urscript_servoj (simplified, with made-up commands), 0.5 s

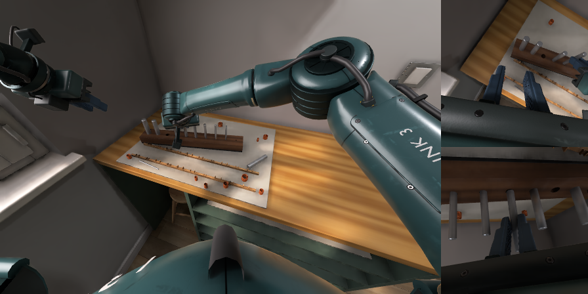R joints 109 -13 -119 68 -107 52 -98, 588 155 100, 69 16 -71, -23 97 -1, 11. L joints 122 79 -98 120 -99 78 43, 472 350 235, 64 0 -77, 1 -100 1, 29. Torso joints 266. Base. Head 1 42. Camera 113 2 419, 74 2 -67, 3 -100 0
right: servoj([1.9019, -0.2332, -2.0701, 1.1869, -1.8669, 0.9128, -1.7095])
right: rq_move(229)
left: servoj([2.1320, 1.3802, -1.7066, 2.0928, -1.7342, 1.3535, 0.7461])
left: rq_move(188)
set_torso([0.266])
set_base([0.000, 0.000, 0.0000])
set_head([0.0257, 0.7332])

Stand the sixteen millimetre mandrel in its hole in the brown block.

right: servoj([1.8722, -0.2258, -2.0547, 1.1847, -1.9129, 0.9234, -1.7020])
right: rq_move(255)
left: servoj([2.1335, 1.3801, -1.7055, 2.0931, -1.7330, 1.3557, 0.7464])
set_torso([0.265])
